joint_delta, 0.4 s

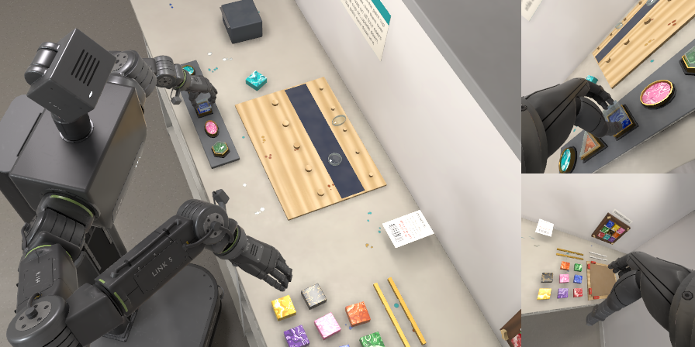R joints 144 48 -122 121 90 -68 70, 473 -165 449, 0 0 -100, 100 0 0, 81, tips 13 -10 103, 18 89 104, 3 90 105, -11 90 102, -24 88 86. L joints -66 10 44 125 38 -37 11, 124 482 55, 1 1 -100, -82 -58 -1, 32, tips 14 -16 104, 20 -61 106, 5 -61 106, -9 -36 47, -18 -35 43. Torso joints 870. Base. Camera 598 -602 1531, -14 51 -85, 97 24 -2

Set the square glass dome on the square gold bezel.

L506501484472500524486486t500499500i500500500r500501500l501501501 B500500500
